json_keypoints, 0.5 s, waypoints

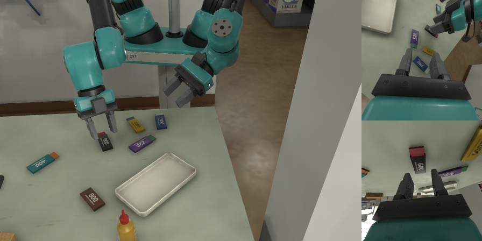R 838 -43 895, 28 25 -93, -64 76 1, 42. L 741 132 959, 58 -64 -50, -58 -76 30, 42. Camera 1473 265 1421, -80 -13 -59, -15 99 -1
{"right": {"points": [804.3, -73.0, 1006.2, 858.3, -66.8, 894.8, 818.3, -19.4, 895.3]}, "left": {"points": [671.8, 209.7, 1018.8, 723.3, 109.0, 968.1, 759.2, 155.9, 949.2]}}

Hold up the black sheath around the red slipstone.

{"right": {"points": [811.6, -65.1, 981.0, 865.6, -63.9, 869.4, 830.1, -13.0, 870.0]}}
